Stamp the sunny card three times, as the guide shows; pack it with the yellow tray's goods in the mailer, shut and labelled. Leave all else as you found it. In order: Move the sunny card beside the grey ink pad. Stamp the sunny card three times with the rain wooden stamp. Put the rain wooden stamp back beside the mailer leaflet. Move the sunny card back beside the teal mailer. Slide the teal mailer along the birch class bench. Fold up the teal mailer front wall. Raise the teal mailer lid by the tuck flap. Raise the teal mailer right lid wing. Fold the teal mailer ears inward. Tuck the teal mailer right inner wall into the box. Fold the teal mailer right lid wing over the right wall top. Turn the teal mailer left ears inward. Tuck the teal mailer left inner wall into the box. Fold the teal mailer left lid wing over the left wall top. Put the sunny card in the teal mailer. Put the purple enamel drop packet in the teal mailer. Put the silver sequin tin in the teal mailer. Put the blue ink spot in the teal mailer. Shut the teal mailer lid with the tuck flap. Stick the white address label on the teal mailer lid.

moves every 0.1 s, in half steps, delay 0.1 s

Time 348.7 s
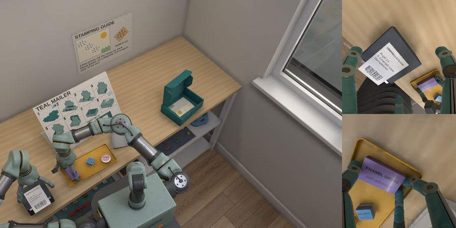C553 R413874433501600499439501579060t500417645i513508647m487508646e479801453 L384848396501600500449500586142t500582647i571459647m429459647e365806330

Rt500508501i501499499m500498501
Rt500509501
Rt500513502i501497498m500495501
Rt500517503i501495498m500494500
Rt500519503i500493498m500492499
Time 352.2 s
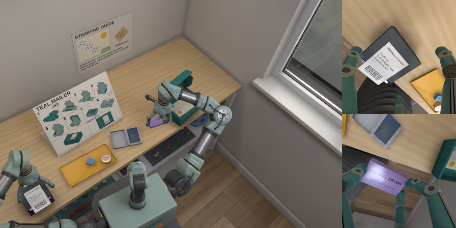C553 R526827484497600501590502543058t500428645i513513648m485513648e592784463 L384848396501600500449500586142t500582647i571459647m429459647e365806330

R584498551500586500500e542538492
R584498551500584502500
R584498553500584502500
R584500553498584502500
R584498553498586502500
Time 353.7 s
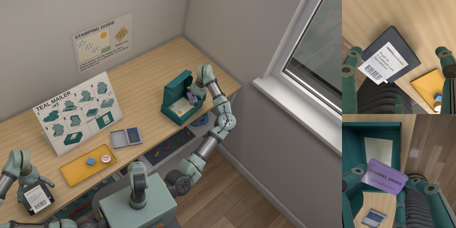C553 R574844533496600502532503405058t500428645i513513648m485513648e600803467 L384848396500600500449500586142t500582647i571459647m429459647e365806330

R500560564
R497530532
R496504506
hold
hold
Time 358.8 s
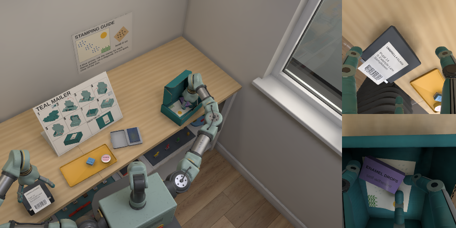C553 R568873545496600504532505405069t500415645i520508645m482511646e592816475 L384848396501600500449500586142t500582647i571459647m429459647e365806330

Rt500496499i498502501
Rt500496499
Rt500497499
Rt500495497
Rt500494497
Rt500496498
Rt500497499
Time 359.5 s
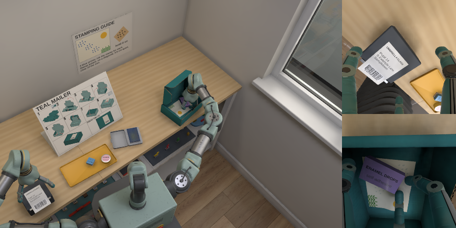C553 R568873545496600504532505405075t500407641i519510647m482511646e592816475 L384848396501600500449500586142t500582647i571459647m429459647e365806330

hold
R500492498t500498499
R500474496t500500499
R502452494
R504432492
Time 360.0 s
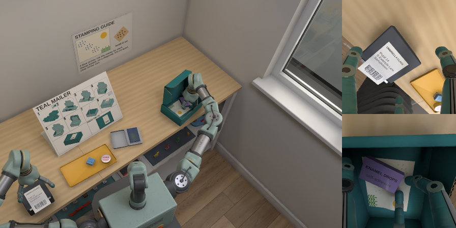C553 R568872546496600504531505405077t500404640i519510647m482511646e592816475 L384848396500600500449500586142t500582647i571459647m429459647e365806330

R509418486
R523408475t500500501
R543410464t500501501
R577438461t500500501
R585458461500496500500t500501500
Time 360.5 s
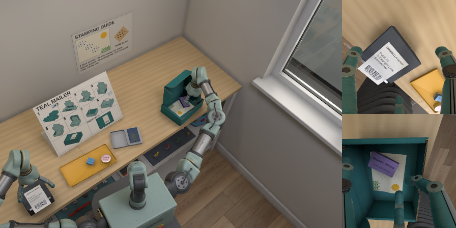C553 R572855542496600504531505405076t500404640i519510647m482511646e594808472 L384848396501600500449500586142t500582647i571459647m429459647e365806330

R545450458500486498500
R484420457500472498500t500501500
R442396452500464496500t500499500
R428388451500462496500
R430390450500462498500
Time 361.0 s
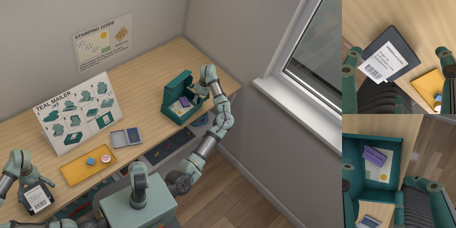C553 R578841534496600504543505410076t500405641i519510647m482511646e600803466 L384848396500600500449500586142t500582647i571459647m429459647e365806330

R430394450500460498500t500502500
R426402445500460498500t500501500
R418412439500458498500
R408428433500458498500t500499499
R399444430500458498500t500498499
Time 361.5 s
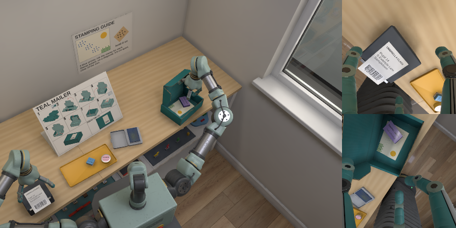C553 R562820522497600503568505427075t500405641i519510647m482511646e595789463 L384848396500600500449500586142t500582647i571459647m429459647e365806330

R393464426500460498500
R391478424500460500500
R391490422498460500500
R391496422498460500500
R391498422498462500500
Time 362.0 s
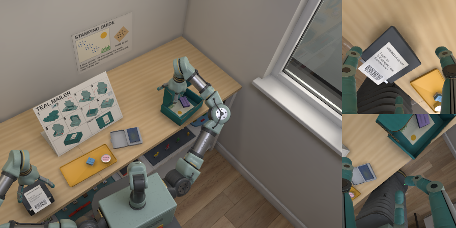C553 R537812505498600502589503454077t500403640i519510647m482511646e588782464 L384848396501600500449500586142t500582647i571459647m429459647e365806330

R391498422500462500500
R391498422500462500500
R391498422500462500500
R391498424498462500500
R391498424498462500500
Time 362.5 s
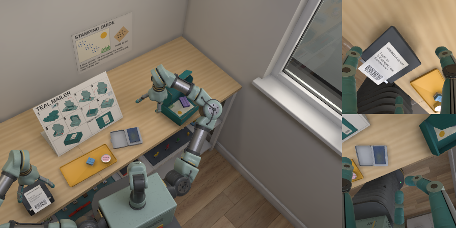C553 R515812490498600502598502479077t500403640i519510647m482511646e578779467 L384848396501600500449500586142t500582647i571459647m429459647e365806330

R391504424500460500500
R393516424500460500500
R399532426500458500500
R405550431498458500500
R414570437498458500500
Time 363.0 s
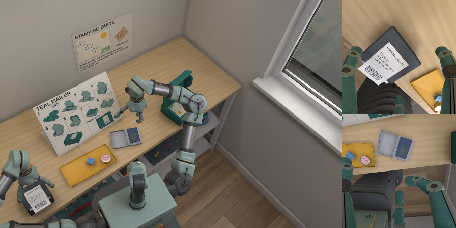C553 R491815473499600502600501509077t500403640i519510647m482511646e559777471 L384848396501600500449500586142t500582647i571459647m429459647e365806330

R422586445498460500500
R430598450498460500500
R436604454498460500500
R440608456500462500500
R442608456500462502500
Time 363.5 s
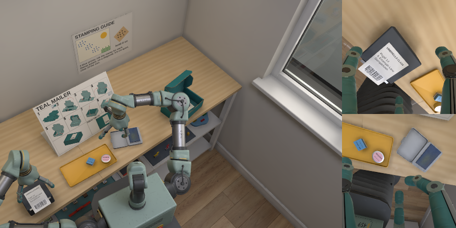C553 R472836460500600500591500542077t500403640i519510647m482511646e538788478 L384848396501600500449500586142t500582647i571459647m429459647e365806330

R442608458500462502500
R449598462498466500500
R467564475498478500500
R486528487
hold
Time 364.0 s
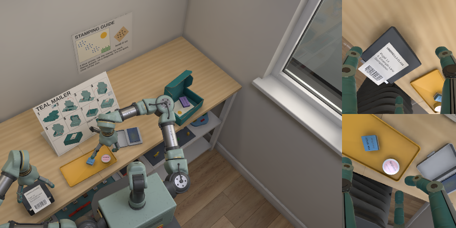C553 R461856452501600500579500562077t500403640i519510647m482511646e526797480 L384848396501600500449500586142t500582647i571459647m429459647e365806330

hold
hold
hold
hold
R504498502
R506498502
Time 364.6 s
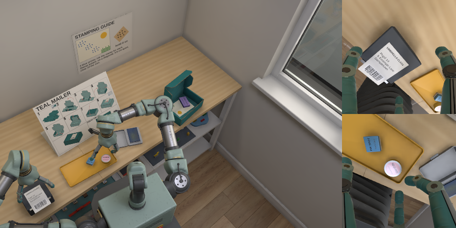C553 R461856452500600499578500562077t500403640i519510647m482511646e525798481 L384848396501600500449500586142t500582647i571459647m429459647e365806330

hold
hold
hold
Rt500507504i496498500m503498500
Rt500506503i495498500m504497500
Ri495498500m504497500
